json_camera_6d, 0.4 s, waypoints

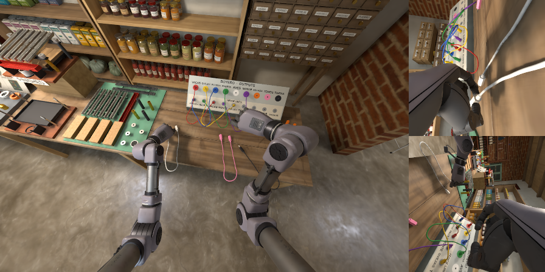R 157 -65 551, 5 -35 93, -97 -23 -4, 12, tips 15 28 108, 23 66 109, 5 44 74, -11 40 66, -27 37 60. L -220 -32 794, -26 -31 91, -87 48 -8, 1, tips 14 -35 107, 22 -58 108, 5 -44 70, -11 -40 62, -27 -37 56. Base. Head 0 63. Camera 1538, 0 -46 -89
{"right": {"position": [0.157, -0.065, 0.551], "rotation": [-0.227, 0.907, 0.355, -0.973, -0.229, -0.036], "gripper": 0.012, "thumb": [0.015, 0.028, 0.108], "index": [0.023, 0.066, 0.109], "middle": [0.005, 0.044, 0.074], "ring": [-0.011, 0.040, 0.066], "little": [-0.027, 0.037, 0.060]}, "left": {"position": [-0.220, -0.032, 0.794], "rotation": [0.417, 0.817, 0.398, -0.872, 0.483, -0.079], "gripper": 0.001, "thumb": [0.014, -0.035, 0.107], "index": [0.022, -0.058, 0.108], "middle": [0.005, -0.044, 0.070], "ring": [-0.011, -0.040, 0.062], "little": [-0.027, -0.037, 0.056]}, "base": [0.000, 0.000, 0.000], "head": [-0.001, 1.099]}

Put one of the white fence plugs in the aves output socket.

{"right": {"position": [0.156, -0.065, 0.551], "rotation": [-0.228, 0.907, 0.355, -0.973, -0.230, -0.037], "gripper": 0.013, "thumb": [0.015, 0.028, 0.108], "index": [0.022, 0.065, 0.110], "middle": [0.005, 0.044, 0.074], "ring": [-0.012, 0.040, 0.066], "little": [-0.027, 0.037, 0.060]}, "left": {"position": [-0.273, -0.015, 0.750], "rotation": [0.378, 0.879, 0.290, -0.926, 0.367, 0.094], "gripper": 0.000, "thumb": [0.018, -0.047, 0.101], "index": [0.021, -0.045, 0.101], "middle": [0.005, -0.044, 0.065], "ring": [-0.011, -0.041, 0.057], "little": [-0.027, -0.038, 0.053]}, "base": [0.000, 0.000, 0.000], "head": [-0.001, 1.099]}
